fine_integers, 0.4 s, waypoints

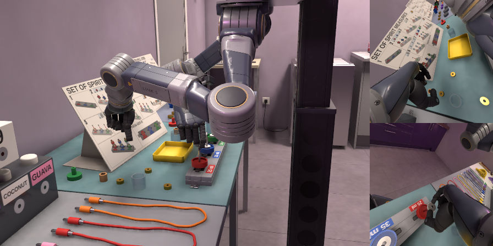R 205 204 95, -9 -5 -99, -51 86 1, 9, tips 18 30 107, 18 63 108, 6 45 63, -10 43 56, -22 42 51. L 393 271 132, 0 0 -100, -50 87 0, 17, tips 17 -24 107, 17 -69 108, 6 -43 74, -10 -40 66, -22 -39 60. Base. Camera -16 1117 447, 26 -92 -28, -96 -26 -4
20453,20443,9523,8073,-29281,355,918,1784,2982,10650,1773,6277,10812,628,4522,6268,-996,4286,5583,-2173,4156,5096,39301,27088,13224,-8073,30353,26,1711,1734,-2418,10679,1702,-6916,10809,637,-4343,7444,-963,-4048,6575,-2166,-3922,5983,0,0,0

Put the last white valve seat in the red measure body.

20415,20392,9016,8049,-29269,384,0,1763,3405,10426,1890,5613,10517,631,4445,6318,-1028,4230,5594,-2118,4117,5178,39313,27094,13217,-8072,30351,41,1698,1737,-2430,10680,1679,-6928,10780,638,-4344,7455,-972,-3973,6634,-2150,-3932,6011,-20,9,0
